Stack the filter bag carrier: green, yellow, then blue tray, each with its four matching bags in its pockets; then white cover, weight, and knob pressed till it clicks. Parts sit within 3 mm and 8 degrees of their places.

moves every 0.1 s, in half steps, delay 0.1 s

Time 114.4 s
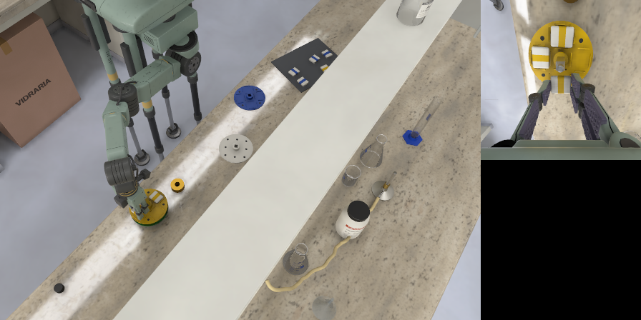C559 R425806391500600500581500441035e410773475

R500500500
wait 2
R500516500500504500500
R500530500500510500500
R498534498
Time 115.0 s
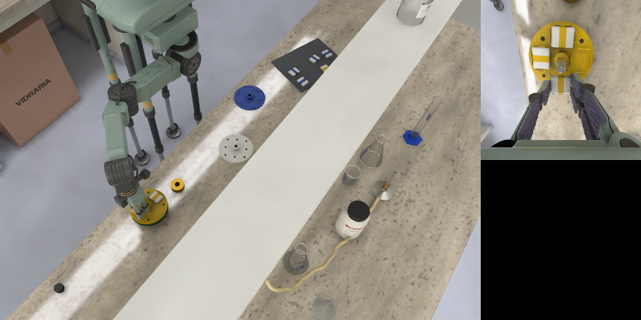C559 R425807391500600500580500440035e410773475

R500526498
R500516500
R500510500500500500513
hold
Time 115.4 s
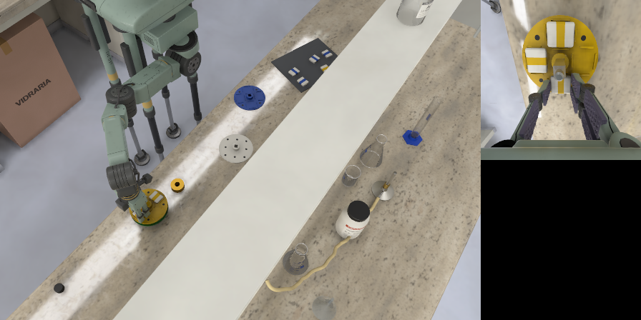C559 R425813391500600500578500437035e407776476

R500502500
hold
hold
hold
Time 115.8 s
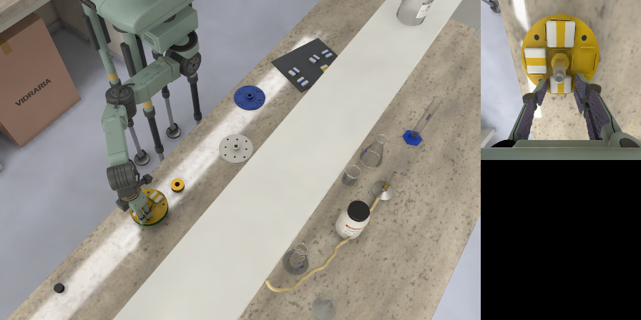C559 R425814391500600500578500437048e407777476

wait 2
R500486500
R500470502
R510458508
R520458519
